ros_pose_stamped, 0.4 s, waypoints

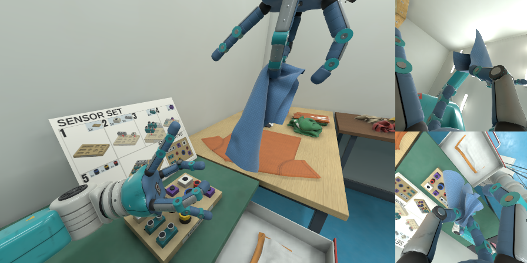R 403 -113 1161, 3 9 -100, -84 55 3, 0, tips 0 -1 120, 50 0 123, 0 11 121, -98 0 107. L 377 -4 997, 7 -96 28, 100 7 0, 36, tips 0 25 123, 96 0 109, 0 -25 123, -95 0 110. Base. Head 0 22. Camera 169 0 1162, 93 0 -38, 0 -100 0
right_pose: {position: {x: 0.4031, y: -0.1127, z: 1.1612}, orientation: {x: -0.476, y: 0.878, z: 0.033, w: 0.033}}
right_gripper: {position: 0.0000}
right_thumb: {thumb_x: 0.0000, thumb_y: -0.0014, thumb_z: 0.1195}
right_index: {index_x: 0.0498, index_y: 0.0000, index_z: 0.1232}
right_middle: {middle_x: 0.0000, middle_y: 0.0109, middle_z: 0.1214}
right_ring: {ring_x: -0.0982, ring_y: 0.0000, ring_z: 0.1066}
left_pose: {position: {x: 0.3767, y: -0.0042, z: 0.9972}, orientation: {x: 0.407, y: 0.439, z: -0.546, w: 0.586}}
left_gripper: {position: 0.0364}
left_thumb: {thumb_x: 0.0000, thumb_y: 0.0248, thumb_z: 0.1231}
left_index: {index_x: 0.0958, index_y: 0.0000, index_z: 0.1089}
left_middle: {middle_x: 0.0000, middle_y: -0.0250, middle_z: 0.1232}
left_ring: {ring_x: -0.0951, ring_y: 0.0000, ring_z: 0.1096}
base: {forward: 0.0000, left: 0.0000, turn_left: 0.000}
head: {pan: 0.000, tilt: 0.386}

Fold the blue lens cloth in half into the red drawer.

right_pose: {position: {x: 0.4031, y: -0.1125, z: 1.1613}, orientation: {x: -0.476, y: 0.878, z: 0.032, w: 0.033}}
right_thumb: {thumb_x: 0.0000, thumb_y: 0.0053, thumb_z: 0.1143}
right_index: {index_x: 0.0499, index_y: 0.0000, index_z: 0.1232}
right_middle: {middle_x: 0.0000, middle_y: 0.0003, middle_z: 0.1161}
right_ring: {ring_x: -0.0979, ring_y: 0.0000, ring_z: 0.1059}
left_pose: {position: {x: 0.3757, y: -0.0078, z: 0.9943}, orientation: {x: 0.401, y: 0.429, z: -0.550, w: 0.593}}
left_gripper: {position: 0.0367}
left_index: {index_x: 0.0953, index_y: 0.0000, index_z: 0.1092}
left_middle: {middle_x: 0.0000, middle_y: -0.0250, middle_z: 0.1228}
left_ring: {ring_x: -0.0964, ring_y: 0.0000, ring_z: 0.1089}
head: {pan: 0.000, tilt: 0.389}
